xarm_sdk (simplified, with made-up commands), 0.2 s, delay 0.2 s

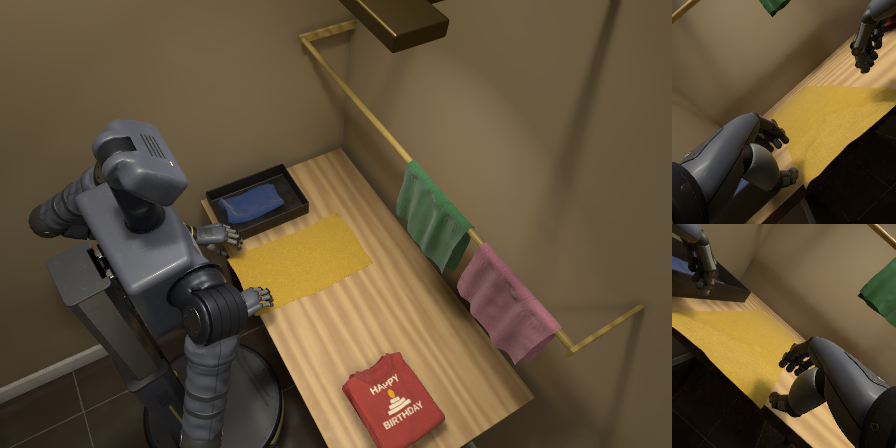R 246 -22 861, 43 5 -90, 89 11 44, 40, tips 15 19 124, 21 74 125, 4 75 125, -12 75 122, -28 76 110. L 278 195 862, 40 -17 -90, -83 35 -44, 40, tips 15 -20 124, 21 -74 125, 4 -74 125, -13 -75 122, -28 -77 109. Base. Camera -33 -696 2248, 38 45 -81, 80 -60 4
right.set_servo_cartesian([246.4, -21.9, 860.7, 154.1, 0.2, 96.8])
right.set_gripper_position(357)
right.move_thumb(14.7, 19.2, 124.3)
right.move_index(21.1, 74.3, 125.2)
right.move_middle(4.1, 74.8, 125.0)
right.move_ring(-12.4, 75.0, 121.5)
right.move_little(-27.9, 76.1, 109.7)
left.set_servo_cartesian([278.3, 195.4, 862.0, -154.2, -0.2, -113.0])
left.set_gripper_position(350)
left.move_thumb(14.5, -19.8, 124.2)
left.move_index(20.9, -74.3, 125.1)
left.move_middle(4.2, -74.3, 125.1)
left.move_ring(-12.6, -74.7, 121.7)
left.move_little(-27.8, -76.8, 109.5)
base.move(0.0, 0.0, 0.0)

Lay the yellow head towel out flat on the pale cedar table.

right.set_servo_cartesian([254.1, -23.2, 862.5, 155.0, -0.1, 97.3])
right.move_thumb(14.9, 19.7, 124.3)
right.move_index(21.0, 73.7, 125.2)
right.move_middle(4.1, 74.8, 124.9)
right.move_ring(-12.4, 75.1, 121.5)
right.move_little(-27.9, 76.3, 109.7)
left.set_servo_cartesian([285.5, 194.0, 864.4, -154.9, -0.4, -113.0])
left.set_gripper_position(351)
left.move_thumb(14.8, -20.2, 124.2)
left.move_index(20.9, -74.4, 125.1)
left.move_ring(-12.6, -74.8, 121.7)
left.move_little(-27.8, -77.0, 109.4)
base.move(0.2, 0.0, 0.0)
